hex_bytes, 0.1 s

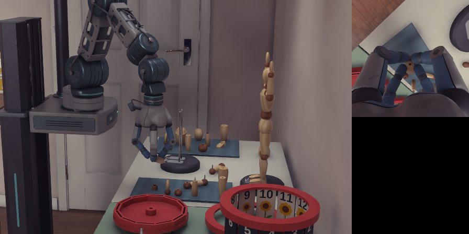R -61 528 1555, 0 100 -1, 100 0 5, 21, tips 0 -17 154, 15 0 153, 0 23 156, -24 0 157. Base. Camera 631, 0 25 97, 100 -1 0

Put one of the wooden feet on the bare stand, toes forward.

8278087B17FB8188E7F62800800800800800800800800800800800800800800800
